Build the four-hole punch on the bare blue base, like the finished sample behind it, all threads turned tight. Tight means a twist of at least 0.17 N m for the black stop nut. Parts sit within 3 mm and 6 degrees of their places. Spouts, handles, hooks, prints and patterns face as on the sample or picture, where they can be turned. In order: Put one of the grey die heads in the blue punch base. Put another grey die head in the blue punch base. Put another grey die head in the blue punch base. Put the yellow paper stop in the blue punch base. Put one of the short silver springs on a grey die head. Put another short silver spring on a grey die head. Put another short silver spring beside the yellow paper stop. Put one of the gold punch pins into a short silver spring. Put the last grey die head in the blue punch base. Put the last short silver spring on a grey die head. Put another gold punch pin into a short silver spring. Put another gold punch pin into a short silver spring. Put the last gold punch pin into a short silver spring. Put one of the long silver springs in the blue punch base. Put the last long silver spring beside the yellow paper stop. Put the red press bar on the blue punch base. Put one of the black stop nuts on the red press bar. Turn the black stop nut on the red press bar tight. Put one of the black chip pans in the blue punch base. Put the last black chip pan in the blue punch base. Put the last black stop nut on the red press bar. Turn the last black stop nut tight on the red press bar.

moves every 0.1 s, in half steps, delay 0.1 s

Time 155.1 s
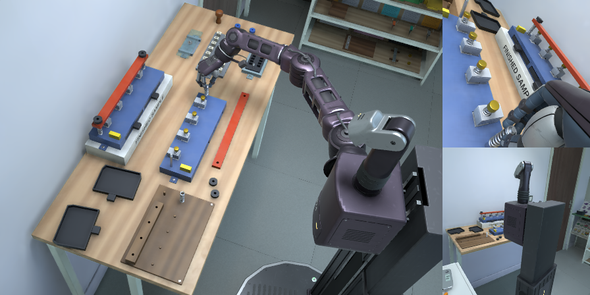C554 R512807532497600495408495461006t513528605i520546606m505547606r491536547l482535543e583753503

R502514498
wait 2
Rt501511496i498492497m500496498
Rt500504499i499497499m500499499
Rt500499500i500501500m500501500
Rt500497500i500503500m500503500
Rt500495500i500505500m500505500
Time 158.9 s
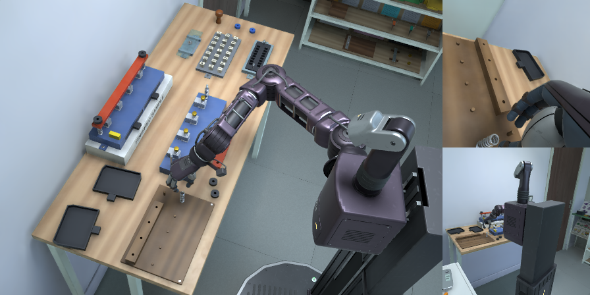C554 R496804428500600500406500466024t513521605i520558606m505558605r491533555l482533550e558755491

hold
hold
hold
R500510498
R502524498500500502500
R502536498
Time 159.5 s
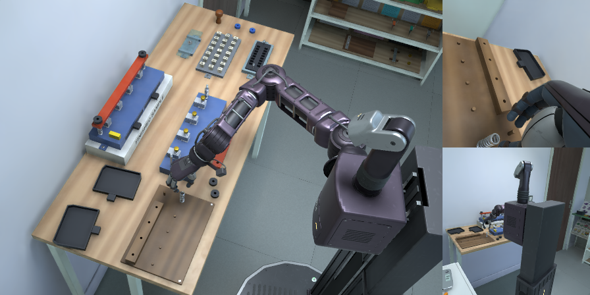C554 R496806429500600500406500466024t513521605i520558606m505558605r491533555l482533550e558756491

R502540500
R500534498
R500524498
hold
hold
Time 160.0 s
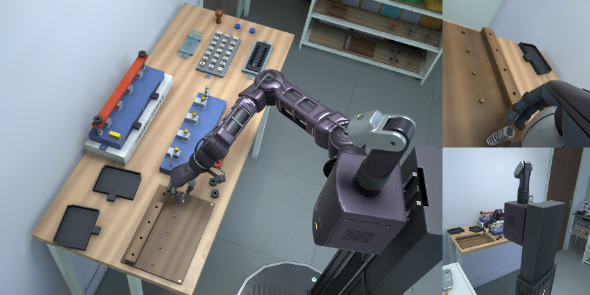C554 R496814429500600500406500466024t513521605i520558606m505558605r491533555l482533550e558760490

hold
Rt500505500i500494500m500495500
hold
Rt500505500i500494500m500494500
Rt500505500i500494500m500494500
Rt500505500i500494500m500494500
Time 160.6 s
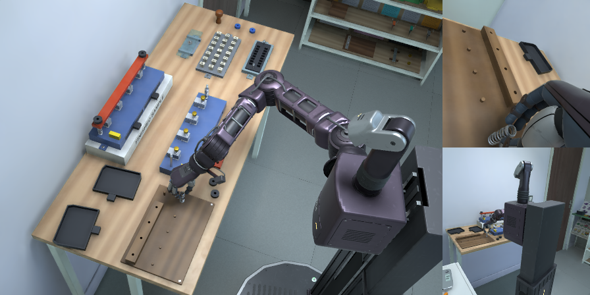C554 R496814429500600500406500466013t513526605i520551606m505552606r491533555l482533550e558760490

Rt500503500m500494500
Rt500500499i500499499m500494499
Rt501505499i499496499m500498499
Rt501512497i499494498m500498498r500501499l500500499
Rt501514496i499493498m500498498r500500497l501500498
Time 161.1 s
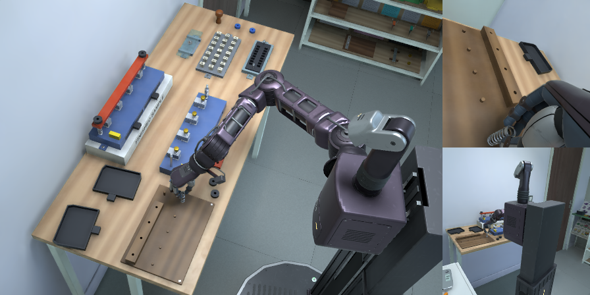C554 R496814429500600500406500466008t512527605i520548606m505547606r491533555l482533550e558760491

R500492498m500496498
R500476498t502511497r500500498l501500498
R500456502m499494498r500500498l500500498
R498436510t503510497m499494497r500500498l500500498
R490432531500498502500
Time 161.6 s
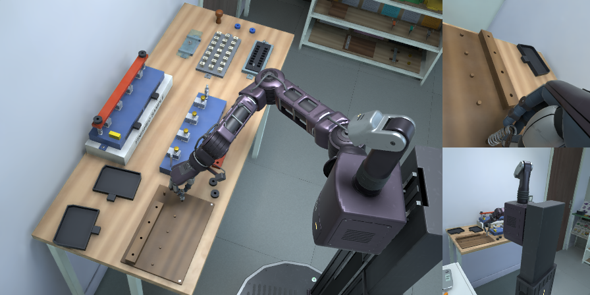C554 R496808429500600500406500466006t511529605i521548606m505548606r492533551l482533547e559756492

R478436555499496504500r500500498l500501498
R471446570499496504500
R470448576499496504500i498493497m500496498r500501498l500501498
R472452574499496504500t502512496i498492497e525470517
R474458568499496504500t502513496r500501499l500501499e520480512
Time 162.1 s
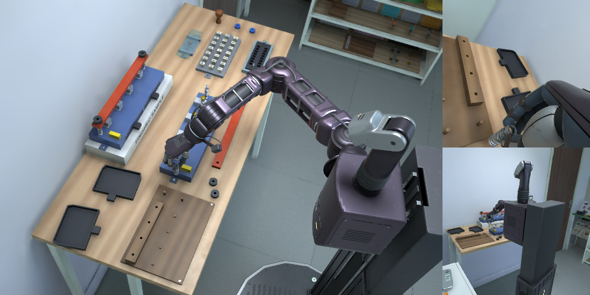C554 R489793445497600499407497463006t512529605i521548606m505547605r492534549l482534544e566748497

R478474555t503514495i498492497m500495498r500501499l500501499e517492509
R485496538500498502500t503515495i497491497e511498506
R492506521r500501499e508504503
R499504508t503514495m499494497e506502503
Rr499501499
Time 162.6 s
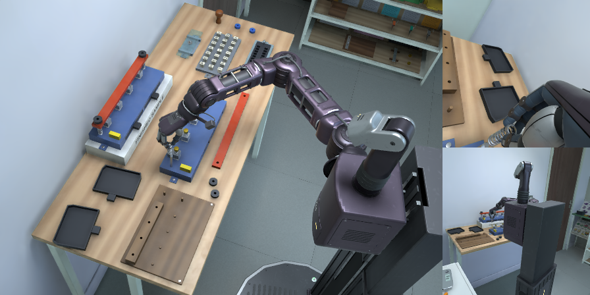C554 R485790457495600498408495461006t512529604i520548606m505547605r492535547l482535543e568747498

hold
hold
hold
hold
R503502496498500500500
R505504497494500497500
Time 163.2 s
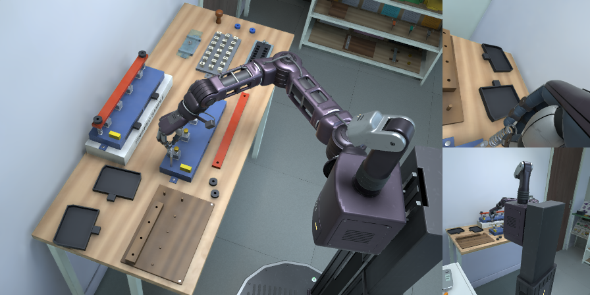C554 R485790457495600498408494461006t512530604i520548606m504547605r491536547l482535543e568747498

R505506497492500497500
R505508497494500497500
R505510497
R503510496
R503510496500500500500
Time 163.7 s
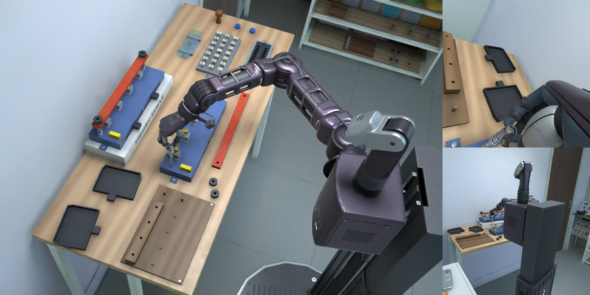C554 R486792456497600494408495462006t512530604i520548606m504547605r491536547l482535543e568749498

R501512496
R500512498
R500510498
R502506498
hold
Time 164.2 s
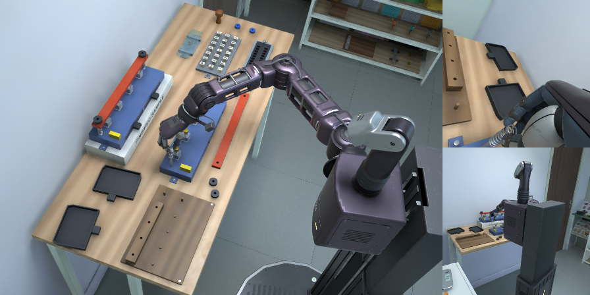C554 R486795456497600493408495462006t512530604i520548606m504547605r491536547l482535543e568750498

Rt502513496i498489496
hold
hold
R501516496
R501532496
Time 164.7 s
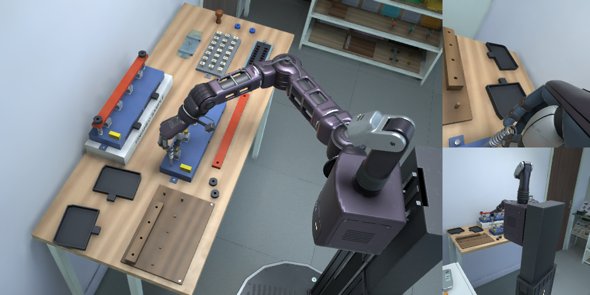C554 R486795456497600493408495462006t511529605i520547606m504547605r491536547l482535543e568750498

R500548498
R502554498
R502548498
R502532498t503515495m501495498
hold
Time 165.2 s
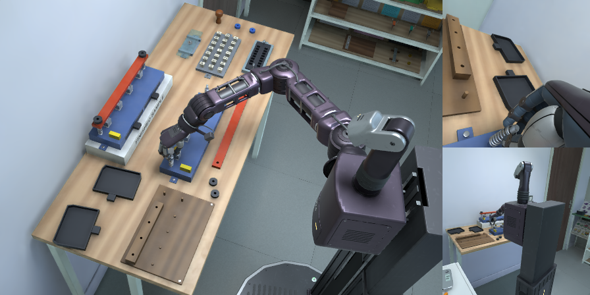C554 R486807456497600493408495462006t511529605i520547606m504547605r491536547l482535543e568755497

R503504496
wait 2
R500500498t502507498i499495498m500497499
Rt500499500i500499500m500499500
Rt500498500i500502500m500502500
Rt500496500i500504500m500504500
Rt501491500i500512500m500511500r500500501l500500501
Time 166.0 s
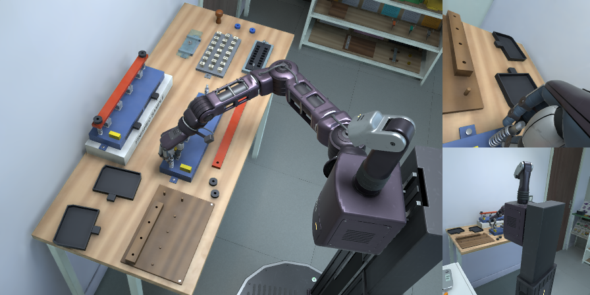C554 R486808456497600493408495462010t511527605i521549606m506548605r491536547l482535543e568755497

Rt501484499i499519498m500519499r500498505l501498502
Rt501489500i499514499m500514500r500499504l501498504
Ri499507500r501498504l500499503
Ri500501500m499501500r500500504l500500502
Ri500499500r500500504l500500501
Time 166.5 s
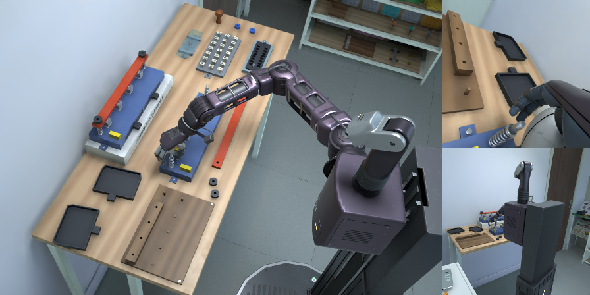C554 R486809456497600493408495462041t512513605i520566605m506566605r492534552l482533547e568755497

R502490498l500500501
R502472498l500500501
R508448503500502500500l501500501
R518430513500506500500l501500501
R535438529500514500500l500500501
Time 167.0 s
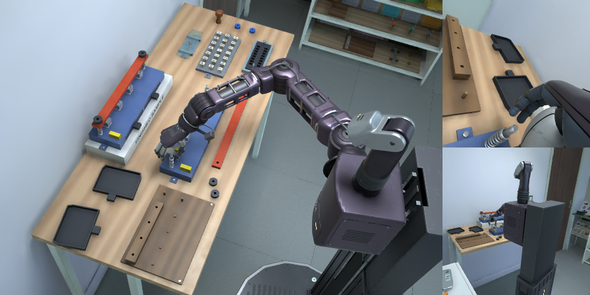C554 R487801457497600493407495463040t512513605i520565605m505566605r491534555l482533548e570752499

R556472549502522498500l500500502
R570504561502528498500
R575522566502530498500
R577530569503530496500
R575530568503530496500
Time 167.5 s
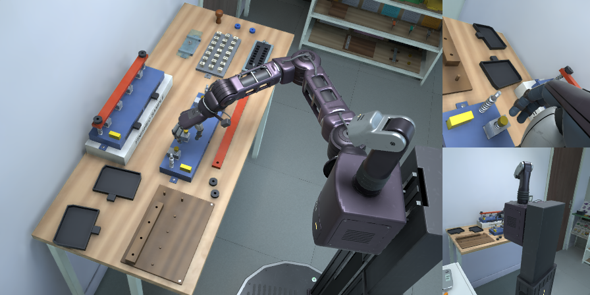C554 R502799472497600496401496484040t512513605i520565605m505566605r491534555l482533550e590749505

R575532568503532496500
R575532566503530496500
R577532569503530496500
R575532568503530496500
R572530564502530498500
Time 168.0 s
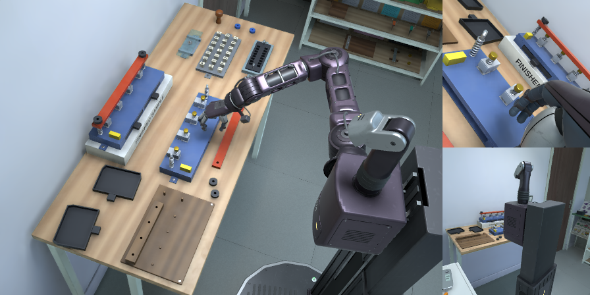C554 R522807490498600498401499511040t512513605i520565605m505566605r491534555l482533550e610746506

R563530556502526498500
R551528546502520498500
R533526532500514498500
R519520518500508498500
hold
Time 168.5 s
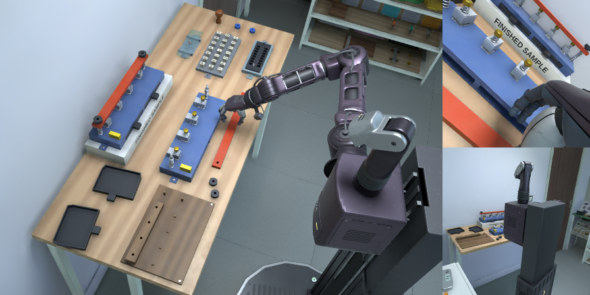C554 R535815503499600499404500529040t512513605i520565605m505566605r491534555l482533550e619743505

hold
hold
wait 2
R496500497
hold
hold
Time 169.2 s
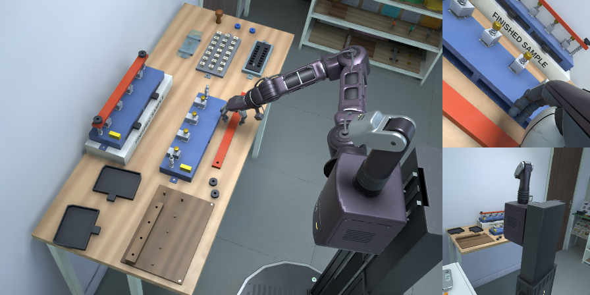C554 R536815503500600500405500530040t512513605i520565605m505566605r491534555l482533550e619743505

hold
R500510498
R502524500
R502536500502502498500
R500540500
R498534498500500500500
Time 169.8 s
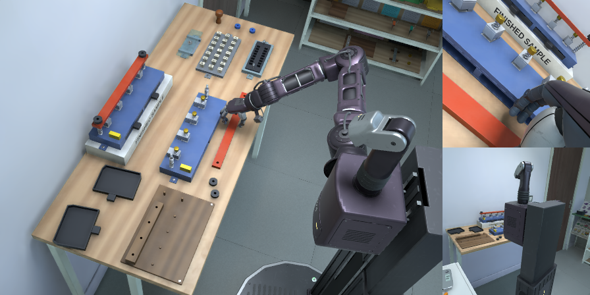C554 R536821503500600500405500531040t512513605i520565605m505566605r491534555l482533550e616745505

R500522498
R501510496
hold
hold
hold
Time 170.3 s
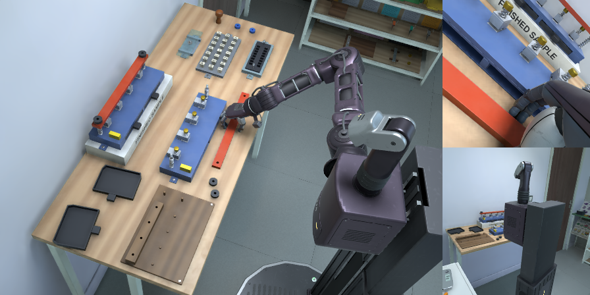C554 R536825503500600500405500530040t512513605i520565605m505566605r491534555l482533550e615745505

Rt500506500i500495500m500495500
hold
Ri500495500m500495500
Rt500505500i500495500m500495500
Rt500505500i500495500m500495500
Rt500502500i500495500m500498500
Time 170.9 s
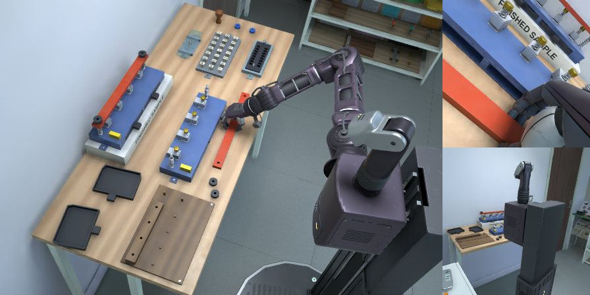C554 R536825503500600500405500530027t512519605i520559605m505559606r491534555l482533550e615745505

Rt501509498i499497499m500497499l500500499
Rt502518495i499493498m500493497r500500497l501500498
Rt503526491i498489497m500489496
Rt502524492m500489496l501500498
R498488498t502524492i499487497m500488496r500500498l501500498
R498468498r500500498
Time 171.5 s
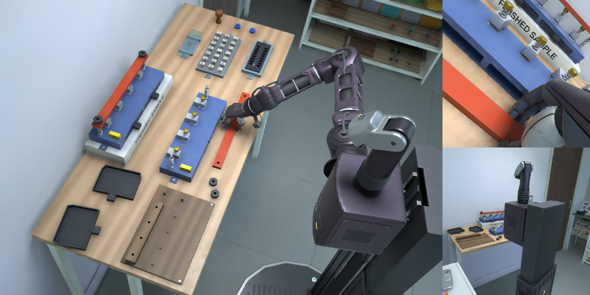C554 R536825503500600500405500530024t513521605i520558605m505558605r492534553l483533548e615745505

R487446496i499487496r500500498l500500498
R467428490
R442422484498502500500r500500498l500500498
R421428476498502502500
R407434473498502502500
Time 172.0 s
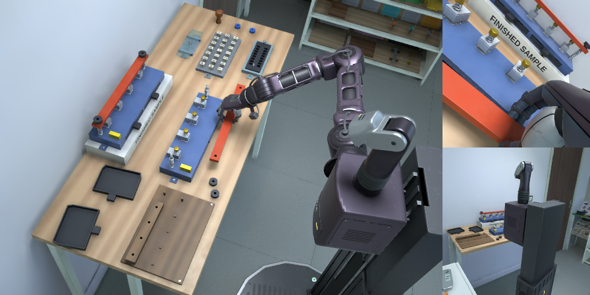C554 R528810501500600499405500531024t512521605i521557605m506558605r492534550l482533545e611745506

R405436475m499488495r500501498l500501499
R407440475498502502500e416506501
R411448474498502502500
R427466477
R454494484t504525491r500501499l500501499
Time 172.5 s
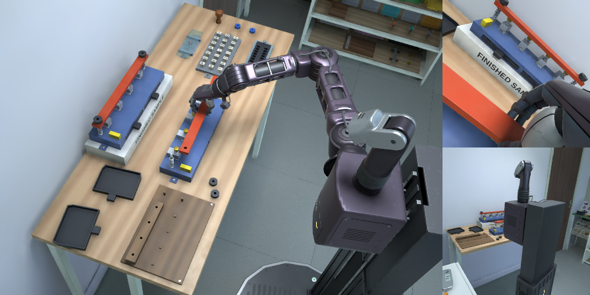C554 R504795495500600497405501533024t512521605i521557605m506558605r492535548l482534544e590748505

R479506492
R494504497e492494501
hold
hold
hold
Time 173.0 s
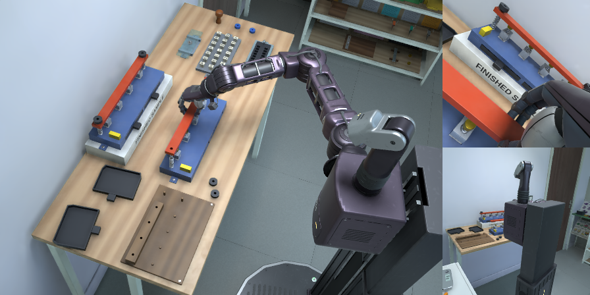C554 R499796494499600497405500533024t513521605i521558605m506558605r492536547l482535543e587748505

hold
hold
hold
R504496499
hold
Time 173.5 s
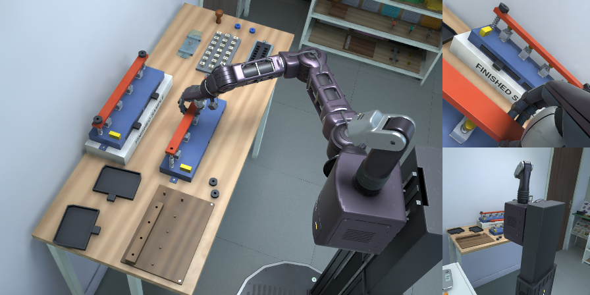C554 R499796494499600497405500533024t513521605i521558605m506558605r492536547l482535543e588748505

hold
hold
R499504496
R497510495
R499512496
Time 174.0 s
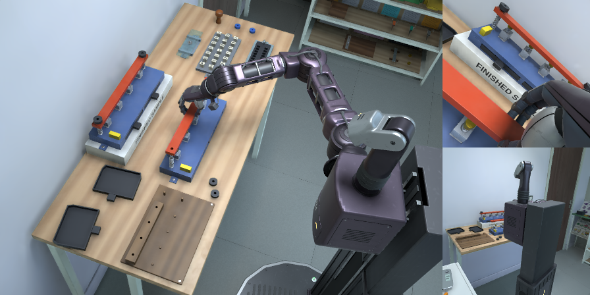C554 R499798494499600497405500533024t513521605i521558605m506558605r492536547l482535543e587748505

R501508496
R503506496
R502506498500500502500
hold
hold
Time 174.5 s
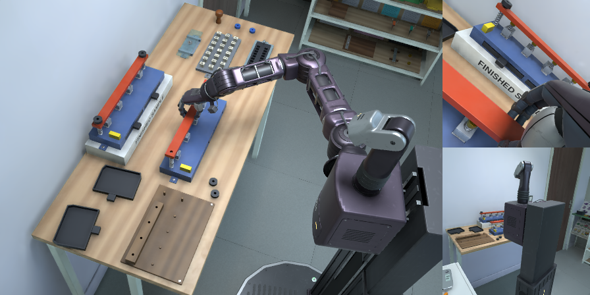C554 R499800494499600497405500533024t513521605i521558605m506558605r492536547l482535543e587749505

hold
R501498496
hold
R501500496502500498500
R501500496t502524491
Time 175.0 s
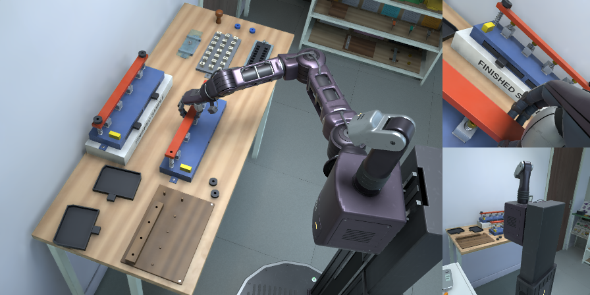C554 R499801494499600497405500533024t513521605i521558605m506558605r492536547l482535543e587749505

R501502496504500499500
R501502496
hold
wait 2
R502496498502500500500
R503500496502502500500
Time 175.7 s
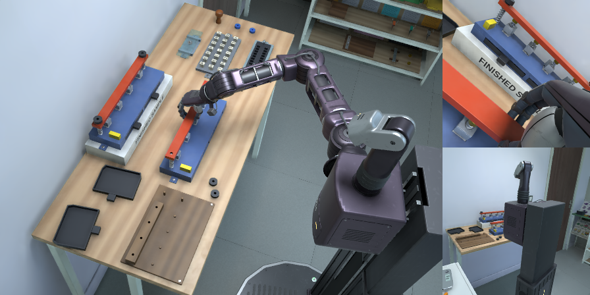C554 R499802494500600499406500533024t513521604i521558605m506558605r492536547l482535543e586749504

R501502496502502500500
R501504496
R500506498
R502506498
R502496498
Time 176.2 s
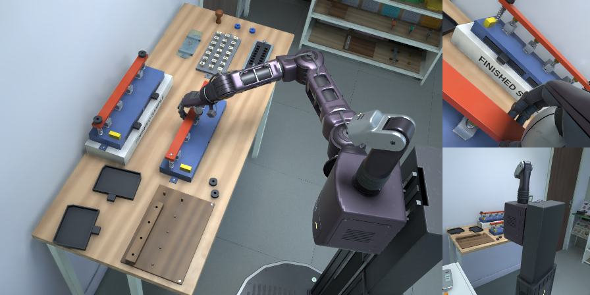C554 R499803494499600500406499533024t513521604i521557605m506558605r492536547l482535543e586749504

hold
R500496498
hold
hold
hold
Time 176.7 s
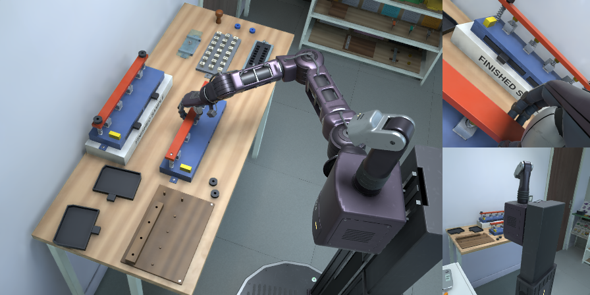C554 R499803494500600500406499534024t513521604i521558605m506558605r492536547l482535543e586749504

hold
R498498498
hold
R503498496
R507498495
